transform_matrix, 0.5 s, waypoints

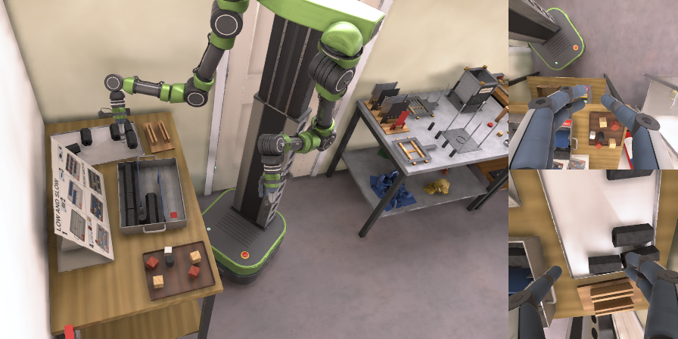R 369 -530 121, -2 -4 -100, -59 -81 4, 92, tips 0 -55 145, 12 54 147, -12 54 146. L 340 221 263, 0 0 -100, 64 77 0, 21, tips 0 20 146, 12 -18 146, -12 -19 147. Base. Camera 1219 543 1484, -60 -27 -76, -56 81 16
right matrix: 0.807 -0.590 -0.022 0.369 -0.590 -0.806 -0.039 -0.530 0.005 0.045 -0.999 0.121; gripper: 0.092; thumb: 0.000 -0.055 0.145; index: 0.012 0.054 0.147; middle: -0.012 0.054 0.146
left matrix: -0.767 0.642 0.001 0.340 0.642 0.767 0.000 0.221 -0.001 0.001 -1.000 0.263; gripper: 0.021; thumb: 0.000 0.020 0.146; index: 0.012 -0.018 0.146; middle: -0.012 -0.019 0.147
base: 0.000 0.000 0.000

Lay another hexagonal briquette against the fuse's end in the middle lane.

right matrix: 0.819 -0.570 -0.070 0.329 -0.574 -0.813 -0.101 -0.615 0.000 0.123 -0.992 0.098; gripper: 0.093; thumb: 0.000 -0.056 0.145; index: 0.012 0.055 0.146
left matrix: -0.767 0.642 0.001 0.340 0.642 0.767 0.000 0.221 -0.001 0.000 -1.000 0.263; index: 0.012 -0.019 0.146
